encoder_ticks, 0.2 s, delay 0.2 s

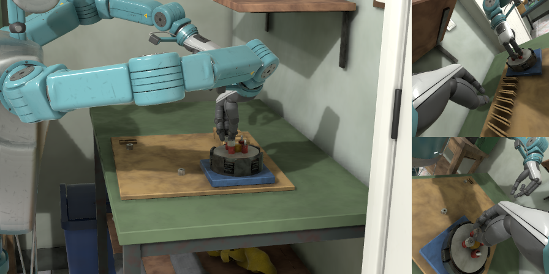R joints 132 57 -114 85 137 -72 -68, 554 -282 103, 0 0 -100, 6 100 0, 6, tips 12 37 124, 24 57 124, 5 59 125. L joints 132 17 -106 83 -74 33 -170, 625 -67 175, 14 -21 -97, -53 81 -26, 1, tips 16 -35 124, 16 -59 125, 7 -43 74. Torso joints 138. Base. Camera -153 -1614 561, 42 86 -29, 90 -44 1
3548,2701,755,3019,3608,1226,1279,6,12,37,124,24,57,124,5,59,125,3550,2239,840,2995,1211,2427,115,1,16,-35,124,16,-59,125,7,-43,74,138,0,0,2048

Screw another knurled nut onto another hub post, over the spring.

3549,2701,754,3020,3607,1226,1281,12,11,33,123,24,59,124,5,63,125,3550,2239,840,2995,1211,2427,116,1,16,-34,124,16,-59,125,7,-43,74,138,0,0,2048
